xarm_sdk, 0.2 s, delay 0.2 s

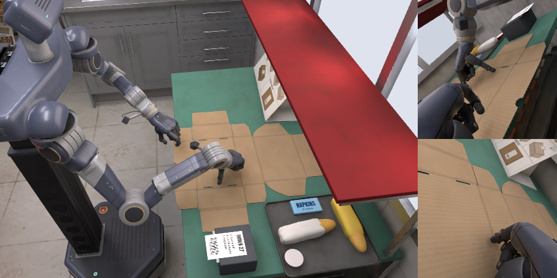R 575 -120 13, 0 0 -100, 67 74 0, 72, tips 14 -12 123, 15 107 123, 6 43 74, -10 40 67, -22 39 60. L 369 23 36, 25 -23 -94, -70 63 -34, 33, tips 16 -14 109, 16 -80 111, 6 -44 74, -10 -40 66, -21 -39 60. Base. Camera 424 -879 982, 7 69 -72, 99 -12 -1
right.set_servo_cartesian([574.7, -120.1, 13.0, 180.0, 0.3, 138.0])
right.set_gripper_position(638)
right.move_thumb(14.2, -12.0, 123.0)
right.move_index(14.9, 106.6, 123.3)
right.move_middle(6.0, 43.4, 74.3)
right.move_ring(-10.0, 39.7, 66.6)
right.move_little(-21.6, 39.1, 59.6)
left.set_servo_cartesian([369.0, 22.8, 36.5, -159.9, -0.2, -131.8])
left.set_gripper_position(294)
left.move_thumb(15.5, -13.6, 109.5)
left.move_index(15.7, -80.1, 110.7)
left.move_middle(6.1, -43.6, 74.2)
left.move_ring(-9.7, -40.3, 65.7)
left.move_little(-21.4, -39.2, 59.5)
base.move(0.0, 0.0, 0.0)

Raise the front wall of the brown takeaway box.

right.set_servo_cartesian([567.5, -120.4, 8.3, 180.2, -0.1, 138.1])
right.set_gripper_position(624)
right.move_thumb(18.1, -11.3, 123.8)
right.move_index(15.9, 104.6, 124.3)
right.move_middle(5.7, 44.0, 74.6)
right.move_ring(-10.6, 40.4, 66.7)
right.move_little(-21.5, 39.0, 59.5)
left.set_servo_cartesian([369.7, 22.9, 36.2, -159.9, -0.2, -131.8])
left.set_gripper_position(291)
left.move_thumb(15.4, -13.6, 109.4)
left.move_index(15.8, -80.1, 110.6)
left.move_middle(6.1, -43.6, 74.3)
left.move_ring(-9.8, -40.4, 65.0)
left.move_little(-20.8, -39.0, 58.8)
base.move(0.0, -0.1, 0.0)
